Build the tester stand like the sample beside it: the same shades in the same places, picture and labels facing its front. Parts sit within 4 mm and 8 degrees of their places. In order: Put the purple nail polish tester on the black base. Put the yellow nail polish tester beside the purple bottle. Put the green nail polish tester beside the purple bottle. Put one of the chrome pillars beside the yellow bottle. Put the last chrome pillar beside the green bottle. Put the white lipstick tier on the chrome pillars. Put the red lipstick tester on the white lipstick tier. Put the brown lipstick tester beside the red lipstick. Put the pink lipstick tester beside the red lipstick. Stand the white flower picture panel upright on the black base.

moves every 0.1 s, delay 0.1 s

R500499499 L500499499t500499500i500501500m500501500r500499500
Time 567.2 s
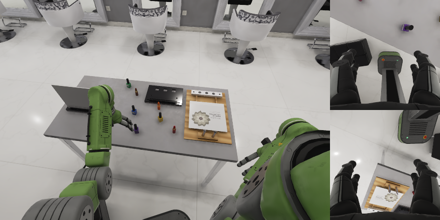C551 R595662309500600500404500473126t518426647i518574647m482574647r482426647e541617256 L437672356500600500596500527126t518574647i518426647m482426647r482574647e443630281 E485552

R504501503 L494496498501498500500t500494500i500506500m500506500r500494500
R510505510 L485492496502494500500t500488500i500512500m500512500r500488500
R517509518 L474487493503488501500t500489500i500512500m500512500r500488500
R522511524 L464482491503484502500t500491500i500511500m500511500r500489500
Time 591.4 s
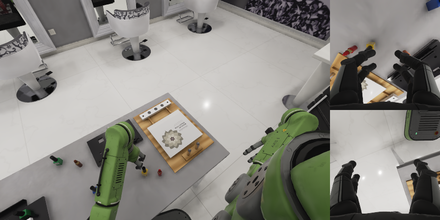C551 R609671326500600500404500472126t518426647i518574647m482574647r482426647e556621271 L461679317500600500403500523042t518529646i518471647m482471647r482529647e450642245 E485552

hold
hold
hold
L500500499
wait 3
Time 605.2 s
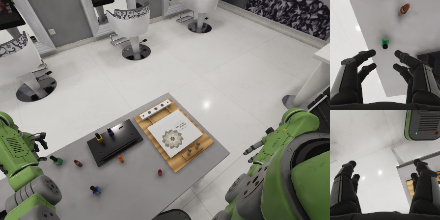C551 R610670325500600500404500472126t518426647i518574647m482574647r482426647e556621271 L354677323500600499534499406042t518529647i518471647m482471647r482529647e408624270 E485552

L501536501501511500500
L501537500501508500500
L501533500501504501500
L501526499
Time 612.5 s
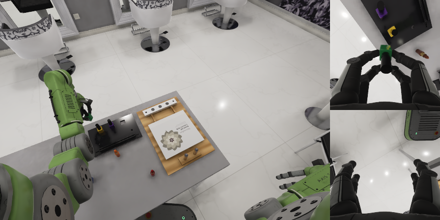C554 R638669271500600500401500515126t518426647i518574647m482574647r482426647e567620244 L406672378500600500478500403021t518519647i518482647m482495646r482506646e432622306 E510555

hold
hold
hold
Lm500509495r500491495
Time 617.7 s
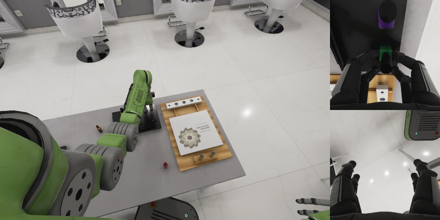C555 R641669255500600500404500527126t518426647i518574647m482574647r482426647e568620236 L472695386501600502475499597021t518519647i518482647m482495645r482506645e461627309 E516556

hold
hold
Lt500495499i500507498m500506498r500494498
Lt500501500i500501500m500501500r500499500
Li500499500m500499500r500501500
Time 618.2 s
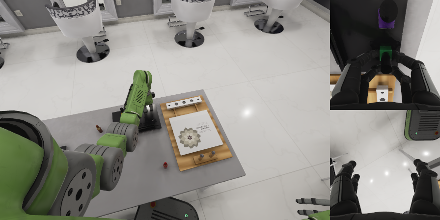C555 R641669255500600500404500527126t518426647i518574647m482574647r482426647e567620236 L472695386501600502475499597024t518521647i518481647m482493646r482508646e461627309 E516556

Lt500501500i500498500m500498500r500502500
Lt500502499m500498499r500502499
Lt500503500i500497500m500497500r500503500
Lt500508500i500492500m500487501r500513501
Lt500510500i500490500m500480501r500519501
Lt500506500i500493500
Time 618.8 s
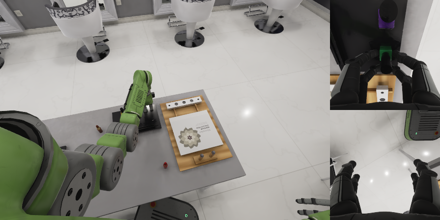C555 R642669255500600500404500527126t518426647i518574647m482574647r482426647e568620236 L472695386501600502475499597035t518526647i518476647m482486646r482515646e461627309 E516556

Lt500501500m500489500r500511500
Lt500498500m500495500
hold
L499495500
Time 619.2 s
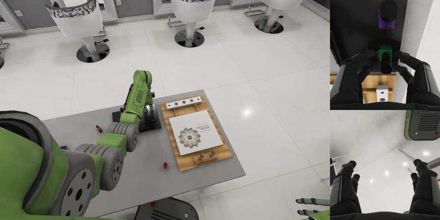C555 R641669255500600500404500527126t518426647i518574647m482574647r482426647e568620236 L472695386501600502475499597043t518529647i518471647m482472647r482529646e461627309 E516556

L499489500
L499479500
L500468499
L503458495500503500500
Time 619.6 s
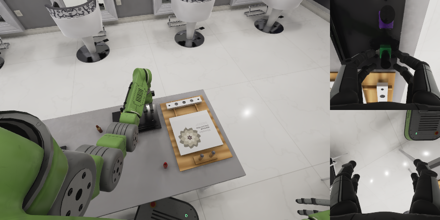C555 R641669255500600500404500527126t518426647i518574647m482574647r482426647e568620236 L472689386501600502475498597042t518529647i518471647m482471647r482529646e461626308 E516556

L508452489500508500500
L516457480499514500500
L524471472499521500500
L529486466499525500500
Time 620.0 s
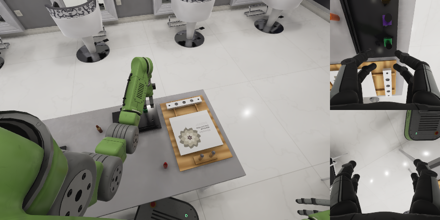C555 R642669255500600500404500527126t518426647i518574647m482574647r482426647e568620236 L477671381501600502490498599042t518529647i518471647m482471647r482529646e463625304 E516556

L531496464499527500500
L531502464499528501500
L530504463499528500500
L530504463499527500500
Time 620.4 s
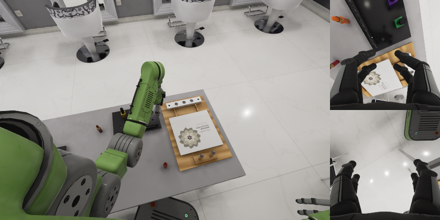C555 R641669255500600500404500527126t518426647i518574647m482574647r482426647e567620237 L490670366501600501530498595042t518529647i518471647m482471647r482529646e466628293 E516556

L530504464499527500500
L530504464500527500500
L530505464500527500500
L530504464499528500500
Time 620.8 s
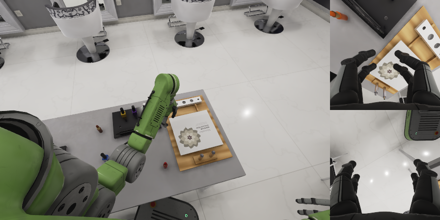C555 R641669255500600500404500527126t518426647i518574647m482574647r482426647e567620237 L504672351501600501565499576042t518529647i518471647m482471647r482529646e468629283 E516556

L529504465499527500500
L529504464499527500500
L530504464500527499500
L530504464500527499500
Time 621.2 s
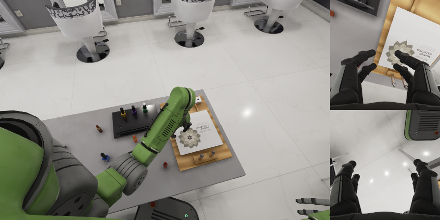C555 R641669255500600500404500527126t518426647i518574647m482574647r482426647e567620237 L517673336500600500590500544042t518529647i518471647m482471647r482529646e469630277 E516556

L530504464499527500500
L529503465499526500500
L529503466500526499500
L526503469500524499500
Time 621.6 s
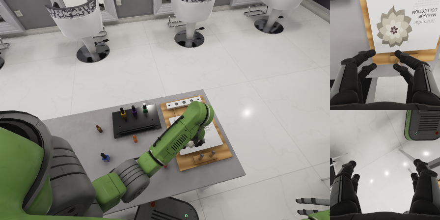C555 R641669255500600500404500527126t518426647i518574647m482574647r482426647e567620237 L530675321500600500600500506042t518529647i518471647m482471647r482529646e472630273 E516556

L522503473500520500500
L516502479500516500500
L510501485499512499500
L506500491499508499500
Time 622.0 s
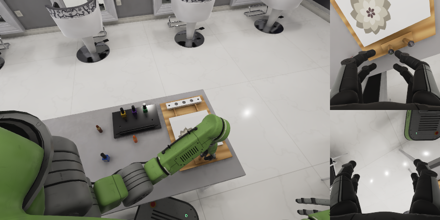C555 R641669255500600500404500527126t518426647i518574647m482574647r482426647e567620237 L539677311499600501597501477042t518529647i518471647m482471647r482529646e475630272 E516556

L503500495
L501500497
hold
hold
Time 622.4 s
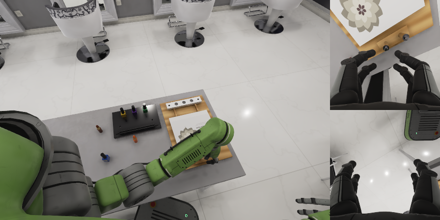C555 R641669255500600500404500527126t518426647i518574647m482574647r482426647e567620237 L541677309500600500596500472042t518529647i518471647m482471647r482529646e475629271 E516556

L499499499
hold
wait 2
L500509500t500495500i500505500m500505500r500495500
L500519500
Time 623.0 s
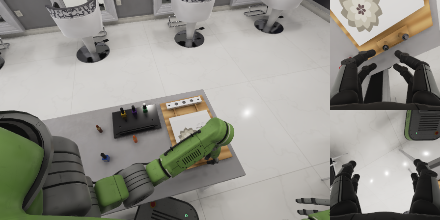C555 R641669255500600500404500527126t518426647i518574647m482574647r482426647e567620237 L541678309500600500596500473041t518528647i518471647m482472647r482528646e475630271 E516556

L500526500t500499500i500502499m500501500r500499500
L499527500t500495499i500508498m500507499r500494499
L499522500t500499500i500501500m500501500r500499500
L499515499
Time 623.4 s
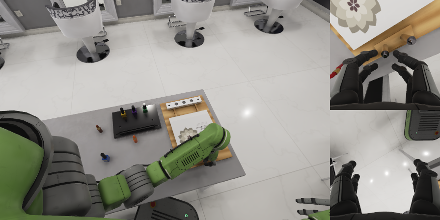C555 R641669255500600500404500527126t518426647i518574647m482574647r482426647e567620237 L541689309500600500596500473029t518523646i518478646m482478646r482523646e475633271 E516556

L499508499
Li500499500
hold
hold
Lt500497500i500503500m500502500r500498500
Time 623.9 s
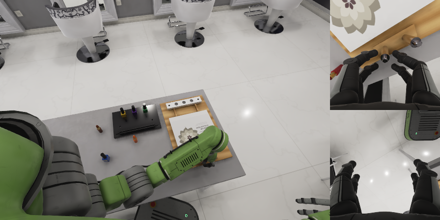C555 R641669255500600500404500527126t518426647i518574647m482574647r482426647e567620237 L542691309500600500596500473032t518524647i518476647m482477646r482524646e474634271 E516556

Lt500495500i500505500m500505500r500496500
Lt500495500r500496500
Lt500495500i500505500m500505500r500496500
Lt500495500i500505500m500505500r500496500
Lt500495500i500505500m500505500r500496500
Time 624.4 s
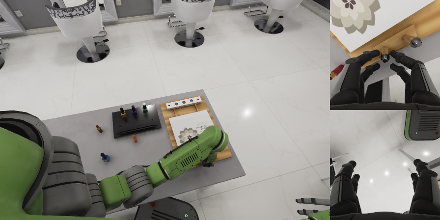C555 R641669255500600500404500527126t518426647i518574647m482574647r482426647e567620237 L541691309500600500596500473020t518517647i518481647m482482646r482520646e474634271 E516556

Lt500495500i500505500m500505500r500496500
Lt500500499i500501500m500505500r500496500
Lt500501499m500505500r500496500
Li500500499m500505500r500496500
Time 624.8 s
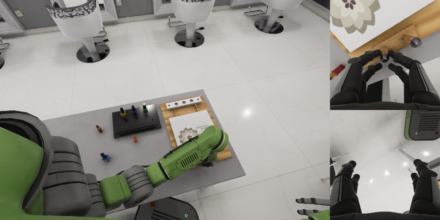C555 R641669255500600500404500527126t518426647i518574647m482574647r482426647e567620237 L542691309500600500596500473016t518515647i518484647m482488647r482515646e474634271 E516556

Lm500505500r500496500
Lm500505500r500495500
Lt500501500m500505500r500495500
Lr500495500
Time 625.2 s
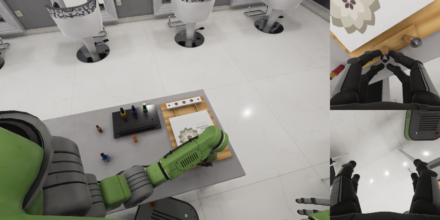C555 R641669255500600500404500527126t518426647i518574647m482574647r482426647e567620237 L541691309500600500596500473017t518516646i518483646m482493647r482510646e474634271 E516556

Lr500495500
Lt500499500i500502500m500503499r500498499
Lt500495499i500507498m500509496r500493497
Lt500496500i500504500m500502499r500496499
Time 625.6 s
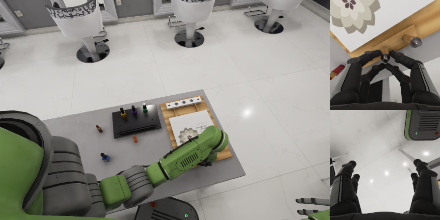C555 R641669255500600500404500527126t518426647i518574647m482574647r482426647e567620237 L541691309500600500596500473016t518516646i518485646m482495647r482508647e474634271 E516556

Lt501500500i500501500m500502499r500498499
Lt500497499i500506498m500507497r500493497
Lt500494497i500511495m500513494r500488494
Lt500491496i500513494m500515492r500486493
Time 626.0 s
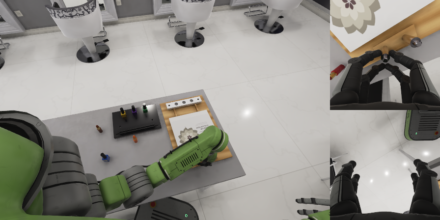C555 R641669255500600500404500527126t518426647i518574647m482574647r482426647e567620237 L541691309500600500596500473014t519516646i518486646m482495647r482507646e474634271 E516556

L499499500m500514493
L499493500i500512496m500514493r500486494
L499484499
L498473499
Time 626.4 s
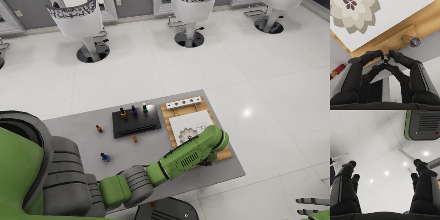C555 R641669255500600500404500527126t518426647i518574647m482574647r482426647e567620237 L542688309500600500596500473013t519515646i518486646m482496646r482507646e474633271 E516556

L495465501500499500500
L484461507500494500500
L471463512500489501500
L459474518500485501500
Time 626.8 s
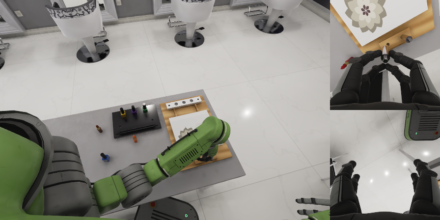C555 R641669255500600500404500527126t518426647i518574647m482574647r482426647e567620237 L535673312500600500598500481013t519515646i518486646m482496646r482507646e472629271 E516556

L452488521500482500500
L449496522500480500500
L449499523500480501500
L449501523500481501500
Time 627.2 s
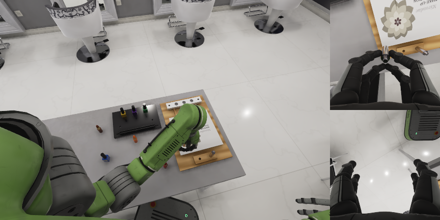C555 R642669255500600500404500527126t518426647i518574647m482574647r482426647e568620237 L515669321501600500600499508013t519515646i518486646m482496646r482507646e463629268 E516556

L449501523500481501500
L449500522500481501500
L449500522500480501500
L449500523500480501500
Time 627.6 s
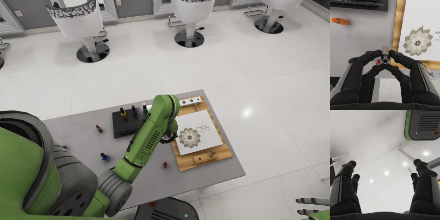C555 R642669255500600500404500527126t518426647i518574647m482574647r482426647e568620237 L494669330501600500594499535013t519515646i518486646m482496646r482507646e458629266 E516556

L448501523500480501500
L448501522500481501500
L449500522500481501500
L449500523501481501500
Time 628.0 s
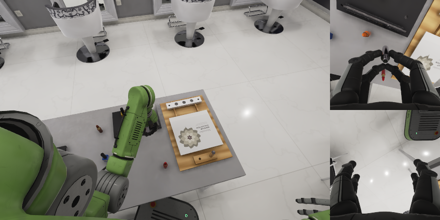C555 R642669255500600500404500527126t518426647i518574647m482574647r482426647e568620237 L473669340501600499580499560013t519515646i518486646m482496646r482507646e456628268 E516556

L449500523501480501500
L449500522500480501500
L449502522500481501500
L451507521500482501500i501512495
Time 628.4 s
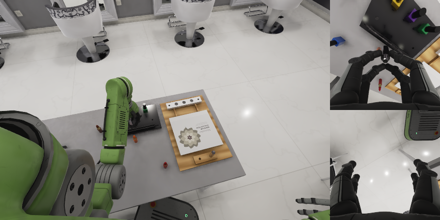C555 R642669255500600500404500527126t518426647i518574647m482574647r482426647e568620237 L452670350501600500560499580013t519515646i518486646m482496646r482507646e454628276 E516556

L456512519500483501500i501512495
L468520514501488501500i501512495
L480526508501492501500i501512495
L490523503i501512495
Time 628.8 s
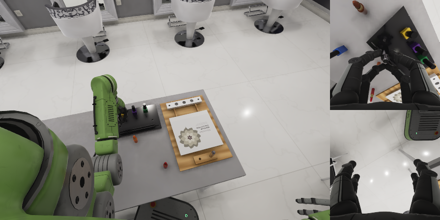C555 R642669255500600500404500527126t518426647i518574647m482574647r482426647e568620236 L439678356501600500544500590013t519515646i518486646m482496646r482507646e451631281 E516556

L497516500t499492497i502512495
L499509499i502512495
L500505499i502512495
L499502499t500492497i502512495
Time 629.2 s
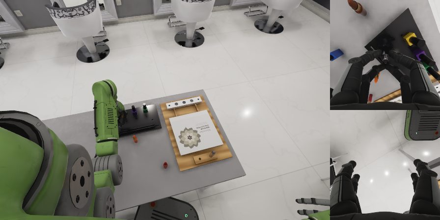C555 R642669255500600500404500527126t518426647i518574647m482574647r482426647e568620237 L438683356500600500544500590013t518515646i518486646m482496646r482507646e451632281 E516556

L499501499i502512495
L499501499i502512495
Li501512495
Li501512495
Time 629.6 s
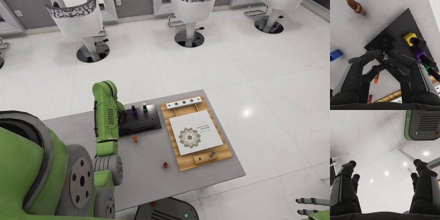C555 R642669255500600500404500527126t518426647i518574647m482574647r482426647e568620237 L438683356500600500544500590013t518515646i518486646m482496646r482507646e451633281 E516556

L500499499i501512495
Li501512495
Li501512495
Li501512495
Li501512495
Li501512495
L500500500
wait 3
L499505499
L498511499
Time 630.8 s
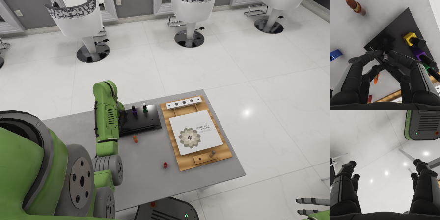C555 R642669255500600500404500527126t518426647i518574647m482574647r482426647e568620237 L438684356500600500544500590013t518515646i518486646m482496646r482507646e451633281 E516556

L499513499
L499511499
L499507499
hold
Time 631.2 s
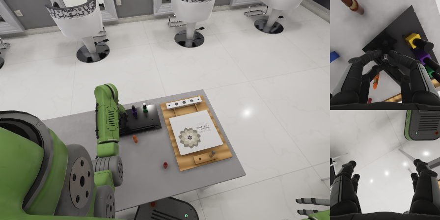C555 R642669255500600500404500527126t518426647i518574647m482574647r482426647e568620237 L437689356500600500544500590013t518515646i518486646m482496646r482507646e451634281 E516556

hold
hold
L500503499
L500506500
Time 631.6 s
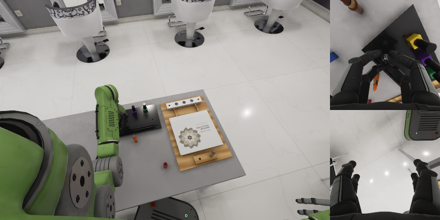C555 R642669255500600500404500527126t518426647i518574647m482574647r482426647e568620237 L437690356500600500544500590013t518515646i518486646m482496646r482507646e451634280 E516556

L500505500
hold
hold
Lt500494498i501509497m500511495r500489495
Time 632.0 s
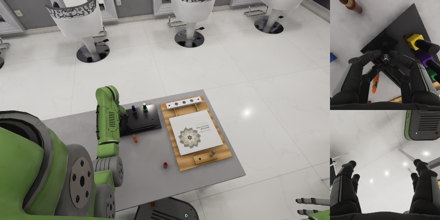C555 R642669255500600500404500527126t518426647i518574647m482574647r482426647e568620237 L438691356500600500544500590013t518515646i518486646m482496646r482507646e451635281 E516556

Lt500498499i500503499m500504498r500496498
L499501499t500501500i500499500m500499500r500501500
Lt500501500i500499500m500499500r500501500
Lt500502500i500498500m500498500r500502500
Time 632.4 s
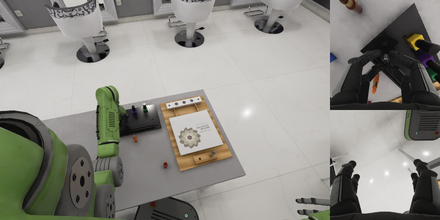C555 R642669255500600500404500527126t518426647i518574647m482574647r482426647e568620237 L437691356500600500544500590016t518516646i518484646m482494647r482508647e451635280 E516556

Lt500502500i500498500m500498500r500502500
Lt500506500i500494500m500493500r500507500
Lt500509500i500491500m500484500r500515500
L500499499t500507500i500493500m500484500
Lt500502500i500497500
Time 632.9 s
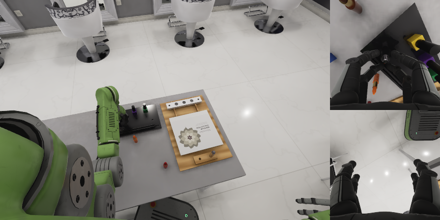C555 R642669255500600500404500527126t518426647i518574647m482574647r482426647e568620237 L437691356500600500544500590030t518524646i518478646m482484647r482518647e451635280 E516556

L500498499
L499492500
L500484500
L506477498500498500500
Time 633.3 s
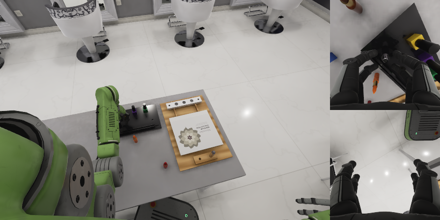C555 R642669255500600500404500527126t518426647i518574647m482574647r482426647e568620237 L438689356500600500544499590032t518524646i518476646m482476647r482524647e451634281 E516556

L514473495500495500500
L528477490500489500500e507500493
L542486486500484500500e509504489
L549494485499482500500
